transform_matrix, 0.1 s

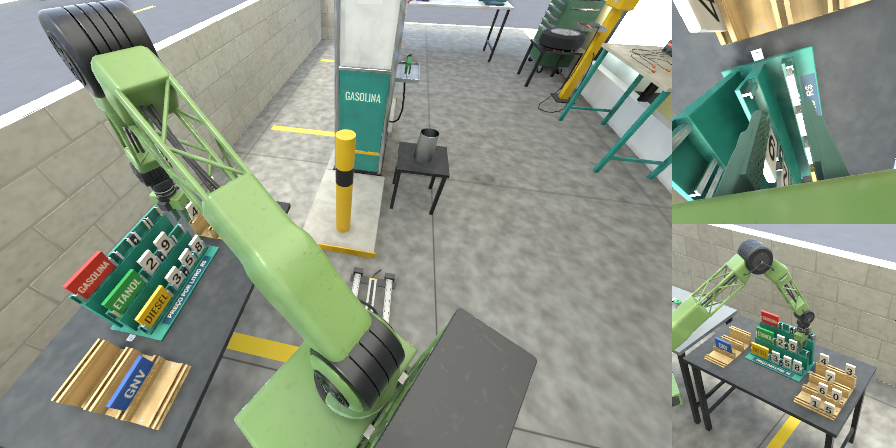R 895 3 197, 0 1 -100, -87 -49 -1, 34. Base. Camera -8 136 966, 44 -50 -75, -75 -66 0
matrix: 0.486 -0.874 0.001 0.895 -0.874 -0.486 0.010 0.003 -0.008 -0.006 -1.000 0.197; gripper: 0.034
base: 0.000 0.000 0.000

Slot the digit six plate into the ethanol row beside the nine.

matrix: 0.481 -0.877 -0.003 0.896 -0.877 -0.481 0.004 -0.049 -0.005 0.000 -1.000 0.185
